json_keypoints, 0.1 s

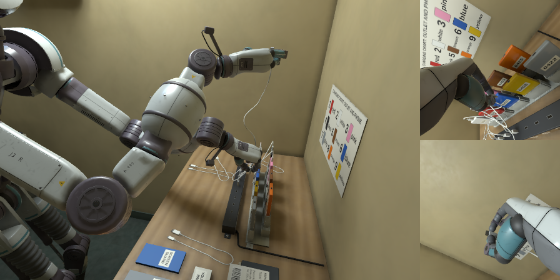R 893 -3 635, 69 72 7, 72 -69 0, 2, tips 24 42 133, 28 73 135, 9 56 78. L 856 -10 205, 28 45 -85, -94 29 -15, 0, tips 21 -48 153, 24 -70 155, 9 -56 79. Base. Camera 611 -796 718, 9 89 -44, 100 -10 2
{"right": {"points": [810.0, -88.9, 627.4, 885.0, 5.0, 635.4, 900.8, -10.2, 635.3], "thumb": [23.7, 42.1, 132.7], "index": [27.7, 72.9, 135.1], "middle": [8.6, 55.8, 78.4]}, "left": {"points": [823.3, -63.4, 307.6, 846.9, -6.8, 203.9, 865.8, -12.6, 207.0], "thumb": [21.5, -48.0, 152.8], "index": [24.4, -69.8, 154.6], "middle": [8.8, -55.6, 78.8]}, "base": [0.0, 0.0, 0.000]}

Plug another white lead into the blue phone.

{"right": {"points": [830.4, -95.1, 622.4, 906.3, -1.9, 630.3, 921.1, -16.2, 630.2], "thumb": [24.6, 49.6, 129.8], "index": [28.9, 64.9, 130.9], "middle": [8.6, 55.8, 78.3]}, "left": {"points": [852.4, -59.6, 299.0, 874.3, -2.0, 195.5, 893.4, -7.0, 198.7], "thumb": [23.4, -60.7, 148.7], "index": [26.0, -57.8, 150.5], "middle": [8.8, -55.3, 79.3]}}
